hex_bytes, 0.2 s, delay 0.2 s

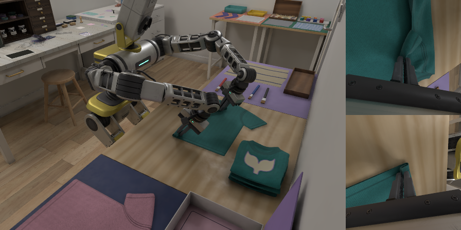R 38 636 822, -47 84 27, -72 -55 43, 5. L 235 633 1007, -36 90 22, -42 -37 83, 5. Base. Camera 660, 0 56 83, 100 -1 0

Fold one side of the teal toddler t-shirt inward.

800800800800800800F418007FE807800800800F42800800800
